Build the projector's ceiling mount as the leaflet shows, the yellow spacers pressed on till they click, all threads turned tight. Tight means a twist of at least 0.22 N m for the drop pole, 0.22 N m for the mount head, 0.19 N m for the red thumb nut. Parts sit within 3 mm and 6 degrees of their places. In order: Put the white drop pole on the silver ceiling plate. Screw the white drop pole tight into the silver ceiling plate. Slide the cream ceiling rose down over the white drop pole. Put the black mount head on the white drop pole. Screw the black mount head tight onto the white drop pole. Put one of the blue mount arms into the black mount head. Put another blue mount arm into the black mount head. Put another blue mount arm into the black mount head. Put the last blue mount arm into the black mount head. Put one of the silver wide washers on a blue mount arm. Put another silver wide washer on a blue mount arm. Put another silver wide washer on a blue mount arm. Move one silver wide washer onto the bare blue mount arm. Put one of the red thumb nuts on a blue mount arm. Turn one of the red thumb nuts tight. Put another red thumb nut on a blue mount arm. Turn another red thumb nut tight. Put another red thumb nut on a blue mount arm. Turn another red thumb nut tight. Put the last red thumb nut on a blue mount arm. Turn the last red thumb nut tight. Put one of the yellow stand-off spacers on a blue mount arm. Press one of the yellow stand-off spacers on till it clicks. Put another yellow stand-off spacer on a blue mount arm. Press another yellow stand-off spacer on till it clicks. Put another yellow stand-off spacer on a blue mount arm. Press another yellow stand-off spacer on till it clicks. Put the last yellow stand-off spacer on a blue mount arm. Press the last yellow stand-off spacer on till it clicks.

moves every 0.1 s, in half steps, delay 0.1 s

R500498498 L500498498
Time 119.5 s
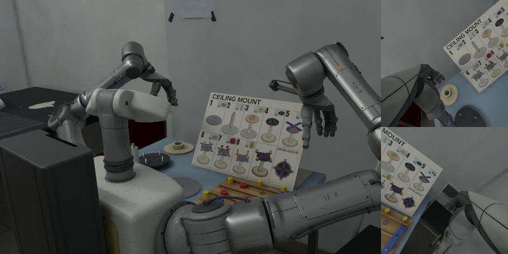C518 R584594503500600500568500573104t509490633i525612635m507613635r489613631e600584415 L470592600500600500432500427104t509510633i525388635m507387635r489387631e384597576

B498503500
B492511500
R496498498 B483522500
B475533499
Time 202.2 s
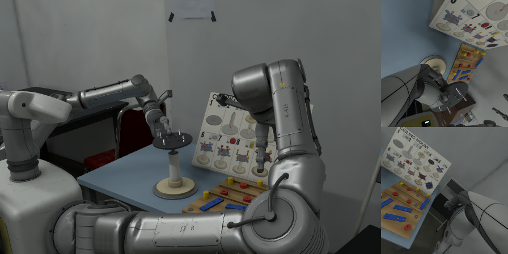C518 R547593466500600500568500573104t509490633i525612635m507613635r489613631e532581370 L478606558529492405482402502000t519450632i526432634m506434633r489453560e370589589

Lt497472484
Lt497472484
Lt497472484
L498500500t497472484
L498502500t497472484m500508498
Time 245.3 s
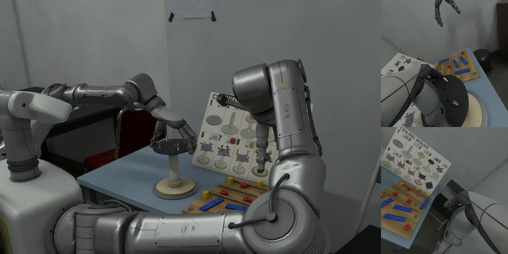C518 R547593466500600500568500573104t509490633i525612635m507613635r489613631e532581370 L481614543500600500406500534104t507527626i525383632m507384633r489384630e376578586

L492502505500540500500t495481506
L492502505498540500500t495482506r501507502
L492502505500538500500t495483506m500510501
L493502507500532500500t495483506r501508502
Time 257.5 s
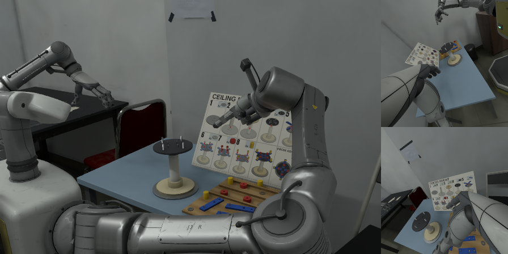C518 R523571493425550543556514582074t509490633i516612634m507547580r489543571e536586374 L398594608500600500407500537104t506535618i525364618m507363618r488362614e315578570

R571400538538524596500e509520511
R607406534535530601500e509520511
R642422529531534605500e511524513
R661444524529536607500e514530519
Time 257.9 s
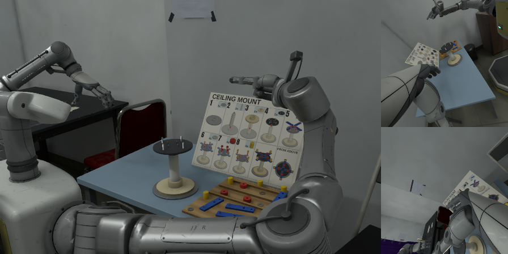C518 R540548501423482561554532578074t509490633i516612634m507547580r489543571e537589376 L398594608500600500407500537104t506535618i525364618m507363618r488362614e315578570

R658470528527534607500e518536528
R639500540523528606500e521544536
R610526554517522604500e524550548
R579544557507516601500e522548550 L498500500
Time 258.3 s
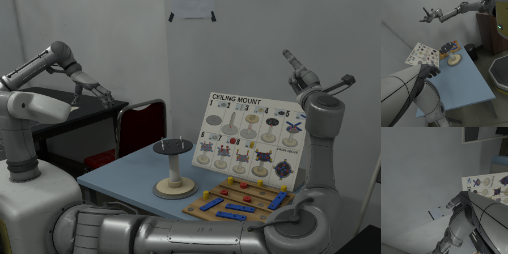C518 R572541508470430565537554576074t509490633i516612634m507547580r489543571e541595382 L398593607500600500407500537104t506535618i525364618m507363618r488362614e315578570

R554548551499510598500e518542548
R527532535494506590500e511524533
R496520520487498583500e506508521
R467514511483490577500e504498518
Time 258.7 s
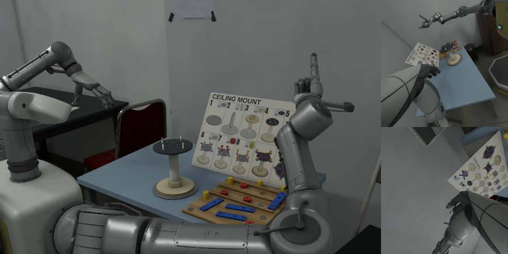C518 R585550518523428566500567574074t509490633i516612634m507547580r489543571e544602390 L398594608500600500407500537104t506535618i525364618m507363618r488362614e315578570

R439522511476482570500e503496512
R429536514470480570500e504492520
R440556517461482579500e505482531
R476580520451492596500
